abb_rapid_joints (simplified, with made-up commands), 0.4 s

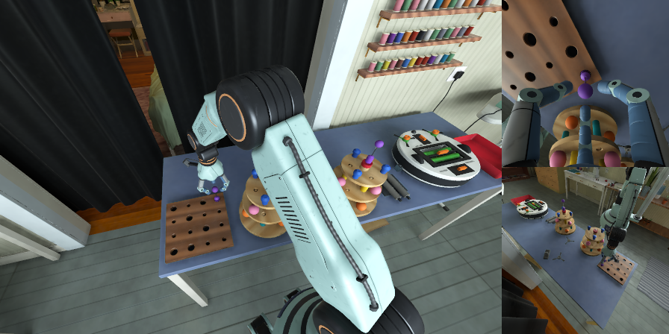R joints -6 37 93 -1 43 81, 523 52 103, 0 0 -100, 26 -97 0, 44, tips 0 -30 147, 26 15 146, -26 15 147. Torso joints 277. Base. Camera 40 170 745, 58 -34 -74, -51 -86 0
MoveAbsJ [-5.5,36.7,92.9,-1.3,42.9,81.2], v10, fine, tool0;
g_MoveTo 43.6;
Set_thumb [0.0,-29.9,146.9];
Set_index [25.7,15.1,146.4];
Set_middle [-25.8,14.7,146.9];
Set_torso [276.7];
Set_base [0.0,0.0,0.0];

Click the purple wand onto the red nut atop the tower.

MoveAbsJ [-5.4,41.8,92.6,-1.4,38.0,81.2], v150, fine, tool0;
Set_index [25.8,15.1,146.3];
Set_middle [-26.0,14.7,146.9];
Set_base [0.2,-0.1,0.0];
